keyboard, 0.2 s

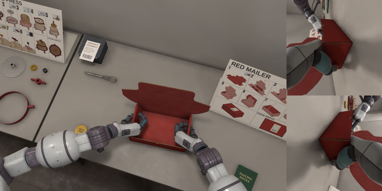R 169 1367 391, 25 64 73, -96 4 29, 4, tips 21 44 153, 29 67 151, 6 68 151. L -81 1348 443, 17 61 78, -98 3 20, 15, tips 20 -44 151, 29 -81 154, 6 -78 153. Base. Camera 2194, -3 92 38, 100 3 0

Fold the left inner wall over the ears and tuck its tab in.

R> x4 L> f9 s1 x15 thumb 1 -1 -1 index 0 1 -1
